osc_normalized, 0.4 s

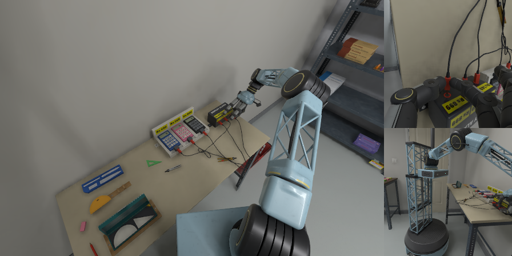R 793 -174 914, -32 48 -81, -45 68 58, 4, tips 0 -16 175, 30 96 176, 0 12 177, -30 95 176. Base. Camera 17 195 1738, 64 -7 -76, -10 -99 0

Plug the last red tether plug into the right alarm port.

[0.063, 0.044, 0.001, 0.000, 0.003, -0.013, 1.00, 0.000, 0.000, 0.000, 0.000, 0.000, 0.000, 0.000, 0.000, 0.000, 0.000, 0.000, 0.000, 0.000, 0.000, 0.000]
